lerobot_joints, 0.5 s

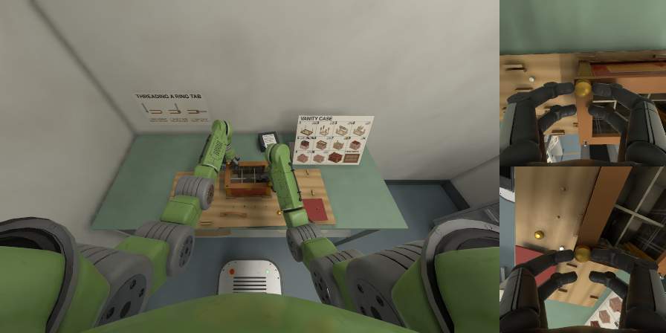R joints -13 7 17 85 124 137 118, 501 -120 132, 3 -6 -100, 92 38 1, 21, tips 18 -18 131, 18 19 131, -18 16 131, -18 -16 130. L joints -8 28 29 33 142 115 -121, 605 118 130, -6 0 -100, -3 -100 0, 21, tips 18 19 130, 18 -19 131, -18 -16 131, -18 16 131. Torso joints 843. Base. Head 0 56. Camera 105 -1 877, 56 0 -83, 0 -100 0
{"right_j1.pos": -13.0, "right_j2.pos": 6.7, "right_j3.pos": 16.6, "right_j4.pos": 85.1, "right_j5.pos": 124.1, "right_j6.pos": 136.7, "right_j7.pos": 117.7, "right_grip.pos": 16, "right_thumb_x.pos": 18.2, "right_thumb_y.pos": -18.2, "right_thumb_z.pos": 130.9, "right_index_x.pos": 18.4, "right_index_y.pos": 18.6, "right_index_z.pos": 130.7, "right_middle_x.pos": -18.4, "right_middle_y.pos": 16.5, "right_middle_z.pos": 130.6, "right_ring_x.pos": -18.4, "right_ring_y.pos": -16.3, "right_ring_z.pos": 130.5, "left_j1.pos": -8.5, "left_j2.pos": 28.1, "left_j3.pos": 28.6, "left_j4.pos": 33.3, "left_j5.pos": 142.4, "left_j6.pos": 114.7, "left_j7.pos": -121.1, "left_grip.pos": 17, "left_thumb_x.pos": 18.4, "left_thumb_y.pos": 18.6, "left_thumb_z.pos": 130.4, "left_index_x.pos": 18.4, "left_index_y.pos": -18.6, "left_index_z.pos": 130.8, "left_middle_x.pos": -18.4, "left_middle_y.pos": -16.0, "left_middle_z.pos": 130.7, "left_ring_x.pos": -18.4, "left_ring_y.pos": 16.1, "left_ring_z.pos": 130.7, "t1.pos": 842.5, "forward.pos": 0.0, "left.pos": 0.0, "turn_left.pos": 0.0, "pan.pos": 0.0, "tilt.pos": 56.0}

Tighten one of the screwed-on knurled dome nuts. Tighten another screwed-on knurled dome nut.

{"right_j1.pos": -12.9, "right_j2.pos": 6.7, "right_j3.pos": 16.6, "right_j4.pos": 85.1, "right_j5.pos": 124.1, "right_j6.pos": 136.8, "right_j7.pos": 117.8, "right_grip.pos": 19, "right_thumb_x.pos": 18.2, "right_thumb_y.pos": -21.2, "right_thumb_z.pos": 130.7, "right_index_x.pos": 18.4, "right_index_y.pos": 19.6, "right_index_z.pos": 130.7, "right_middle_x.pos": -18.4, "right_middle_y.pos": 7.1, "right_middle_z.pos": 130.6, "right_ring_x.pos": -18.4, "right_ring_y.pos": -6.9, "right_ring_z.pos": 130.5, "left_j1.pos": -8.5, "left_j2.pos": 28.2, "left_j3.pos": 28.6, "left_j4.pos": 33.2, "left_j5.pos": 142.4, "left_j6.pos": 114.7, "left_j7.pos": -121.2, "left_grip.pos": 19, "left_thumb_x.pos": 18.4, "left_thumb_y.pos": 21.6, "left_thumb_z.pos": 130.6, "left_index_x.pos": 18.4, "left_index_y.pos": -18.6, "left_index_z.pos": 131.0, "left_middle_x.pos": -18.4, "left_middle_y.pos": -6.6, "left_middle_z.pos": 130.7, "left_ring_x.pos": -18.4, "left_ring_y.pos": 6.7, "left_ring_z.pos": 130.7, "t1.pos": 842.5, "forward.pos": -0.1, "left.pos": -0.1, "turn_left.pos": 0.0, "pan.pos": 0.2, "tilt.pos": 56.0}
